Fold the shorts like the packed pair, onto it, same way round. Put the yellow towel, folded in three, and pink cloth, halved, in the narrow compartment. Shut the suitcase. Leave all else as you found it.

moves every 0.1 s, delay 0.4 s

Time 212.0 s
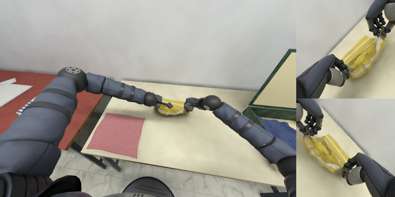C545 R565631355499600503487497599000t517545621i521559625m504558624r487554621l472557609e618592267 L516632362503600507462508408000t517455621i521441625m505444625r487447622l473445609e432551326 E510545

R502501515498500499500 L501501515498500501500
R503504514498501500500 L502504513498500501500
R503506514498501500500 L502506513498500501500
R503508513498500499500 L501507513498500501500
R501509512498500500500 L502508513497500501500
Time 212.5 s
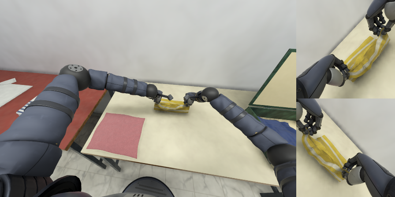C545 R566629365500600500487500599000t517545621i521559625m504558624r487554621l472557609e613590274 L517629372501600503462503408000t517455621i521441625m505444625r487447622l473445609e435549327 E510545

R501510511498500500500 L501510512497500501500
R502510511498500499500 L501510510498500501500e512505501
R502510511 L502510509498500501500
R501511509499500500500 L501511510498500501500
R501514508498500500500 L501513509498500501500
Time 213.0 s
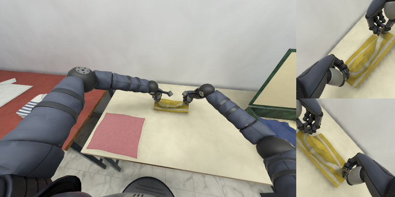C545 R568632372501600496487504599000t517545621i521559625m504558624r487554621l472557609e608590280 L517632378499600499461498408000t517455621i521441625m505444624r487447622l473445609e440552327 E510545

R501515508 L501513509
R501514507499500500500 L501513507498500501500
R501512505499500500500 L501511505
R500507504499500499500 L501507503499500500500
hold
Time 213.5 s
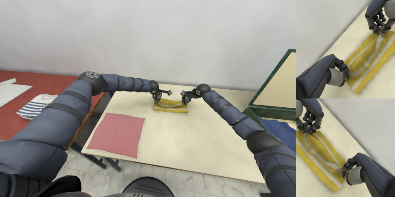C545 R568638378501600492487508599000t517545621i521559625m504558624r487554621l472557609e602590284 L518639384497600494462493408000t517455621i521441625m505444624r487447622l473445609e446557327 E510545

R500500500500500500500
hold
hold
hold
hold
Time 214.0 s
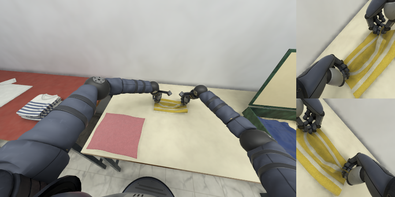C545 R569644381502599490487510599000t517545621i521559625m504558624r487554621l472557609e599591287 L519644387497599491462490408000t517455621i521441625m505444624r487447622l473445609e449562327 E510545

R500499500501500500500 L500500501t500490497
Rt500506498i500492497m500498499r500501500l500501500 L500500501501500500500t500495498i500508497m500502499r500498500l500499500
R500500499501500500500t499495501i500499499m500502500r500505500l500505500 Lt499505501i500502499m499497500r500493500l499494501
R500501499501500500500t498488503i500502500m500504501r500508500l500506500 L500500501501500500500t498512503i500498500m499495501r500492499l500492500
R499500500501500500500t498486503i500504500m500505501r500508500l500507500 L500500502501500499500t498514503i500497500m500495501r500492500l500492500
R499500500502500500500t499488502i500506501m500505501r500506500l500506500 L501501501501500499500t499512502i500494501m500494501r500493500l500494500
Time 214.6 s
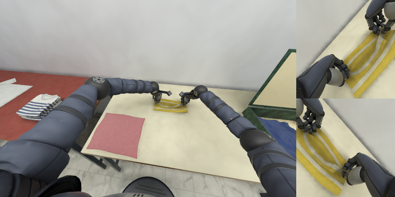C545 R569644381501600490487510599000t517545621i521559625m504558624r487554621l472557609e599591286 L519644387497600491462490408000t517455621i521441625m505444624r487447622l473445609e449562327 E510545

Rl500505500 L500501501t500506500i500497500m500497500r500496500
R500500501502500501500i500503500m500503500r500503500 L501500502502500500500t500504500i500497500m500497500r500497500l500497500
R500500503502500501500t500497500i500503500m500503500r500503500l500503500 L501500504503500499500i500497500m500497500r500497500l500497500
R501501505503500500500 L501501506503500499500t500502500i500497500l500497500
R500500507503500500500t500497500i500503500m500502500r500503500l500503500 L501501508503500499500t500503500i500497500m500497500r500497500l500497500
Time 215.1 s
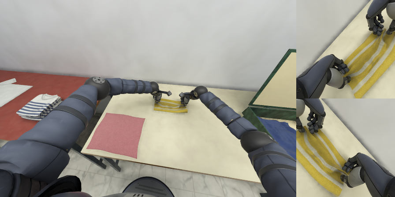C545 R569644381501600492487508599014t515533624i521561625m504562625r487563621l472564610e600592285 L519644388497600493462492408013t515467624i521439625m504439625r487438622l473436609e449562327 E510545

R500500509503500500500 L502500509503500499500
R501500512503500500500t500498500i500502500m500502500r500502500l500502500 L502500510503500499500t500503500i500497500m500498500r500497500l500497500
R502501513503500500500 L503501511503500499500i500498500r500498500l500498500
R501501514503500501500t501498500i500502500m500503500r500502500l500502500 L503501512502500498500t500502500i500498500m500498500r500498500l500498500
R501501513503500501500 L502501512502500498500m500498500
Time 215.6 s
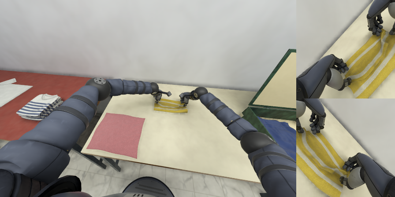C545 R569645383501600497487503599025t515527624i521567625m504567625r487567621l473569610e599593285 L519645390498600497461496408024t515472624i521434625m504434626r487433622l472431609e450563327 E510545

R501500513503500500500t500497500i500503500m500503500r500503500l500503500 L502501512503500499500t501503500i500498500m500497500r500498500l500498500
R501500513503500500500 L503500511503500499500l500498500
R501500512503500500500t500497500i500503500m500502500r500502500l500503500 L503500511503500499500t500503500i500497500m500497500r500497500l500497500e509503498
R501500511503500500500 L502501510503500499500r500498500e508502498
R501500509503500500500t500497500i500502500m500502500r500502500l500502500 L501501508503500499500t500502500i500497500m500498500r500498500l500497500
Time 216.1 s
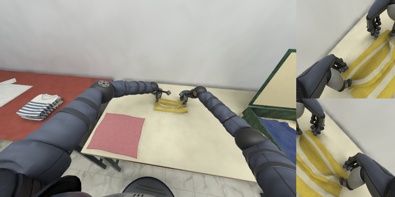C545 R569645390499600502487498599031t515524624i521570625m504570625r487571621l473572610e595592288 L521645397501600502461502408031t514476624i521430625m504430626r487429622l472428609e453566326 E510545

R501500506503500501500t500498500 L501500506503500499500
R501500504503500501500 L501499504503500499500i500499500r500499500
R501498502503500500500 L500497503502500499500t500501500
R502494501503499500500 L499494502502501499500
R503488500502499500500 L497488502502501499500
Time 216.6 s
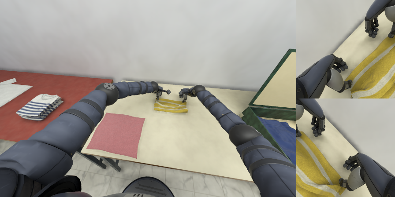C545 R570645397499600508487492599038t515521624i521573625m504573626r487573621l473576610e591591292 L522645403503600507461508408038t515479624i521427625m504426626r487426622l472424609e457568325 E510545

R503484499502499500500 L496484501502501499500
R504480499502499500500 L496480501502501499500
R505477499502499501500e513492497 L496477501502501499500
R505476500503499501500 L495476501502501499500
R506477499502499500500 L495476501502501499500e487483502
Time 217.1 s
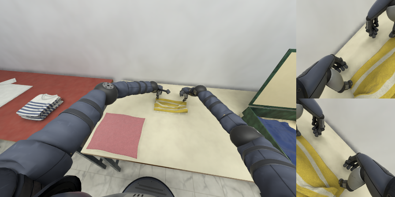C545 R571643398498599512486487598040t515519624i521574625m504574626r487575621l473576610e592591291 L522643405505599511461512409040t515481624i521425625m504426626r487425622l472423609e456567326 E510545

R504477499502499500500 L496478500502501499500e489482501
R504478499502499501500 L496480500502501499500
R504483499502498501500 L496483500502502499500
R504487500502499500500 L497486501502501499500
R501493500 L499492500
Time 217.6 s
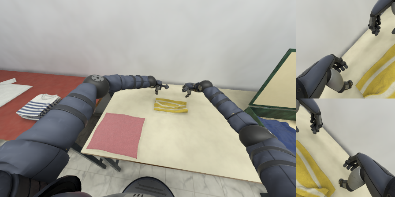C545 R573631398497599517484483597040t515519624i521574625m504574626r487575621l473576610e598587289 L519631405507599515459517410040t515481624i521426625m504426626r487425622l472423609e448559327 E510545

R500497500501500500500
hold
hold
hold
hold
